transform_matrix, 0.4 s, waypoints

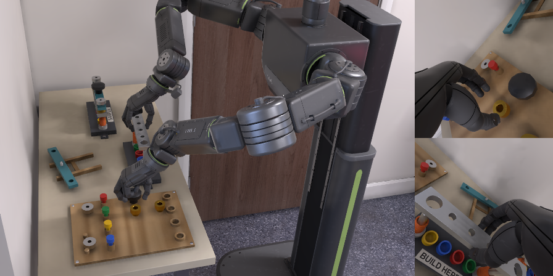R 493 -92 121, 0 -1 -100, 100 0 0, 26, tips 13 20 104, 20 59 105, 5 59 105, -8 34 48, -18 34 44. L 543 137 59, 0 0 -100, -99 16 0, 35, tips 12 -15 104, 20 -63 105, 5 -63 105, -8 -33 56, -18 -33 50. Base. Camera 666 1125 856, -25 -81 -53, -96 27 4
right matrix: 0.001 1.000 0.004 0.493 1.000 -0.001 -0.008 -0.092 -0.008 0.004 -1.000 0.121; gripper: 0.026; thumb: 0.013 0.020 0.104; index: 0.020 0.059 0.105; middle: 0.005 0.059 0.105; ring: -0.008 0.034 0.048; little: -0.018 0.034 0.044
left matrix: -0.161 -0.987 0.005 0.543 -0.987 0.161 -0.001 0.137 0.000 -0.005 -1.000 0.059; gripper: 0.035; thumb: 0.012 -0.015 0.104; index: 0.020 -0.063 0.105; middle: 0.005 -0.063 0.105; ring: -0.008 -0.033 0.056; little: -0.018 -0.033 0.050
base: 0.000 0.000 0.000

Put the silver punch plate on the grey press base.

right matrix: 0.001 1.000 -0.003 0.491 1.000 -0.001 -0.003 -0.091 -0.003 -0.003 -1.000 0.099; gripper: 0.012; thumb: 0.015 0.045 0.095; index: 0.018 0.046 0.101; middle: 0.004 0.047 0.100
left ring: -0.008 -0.034 0.055
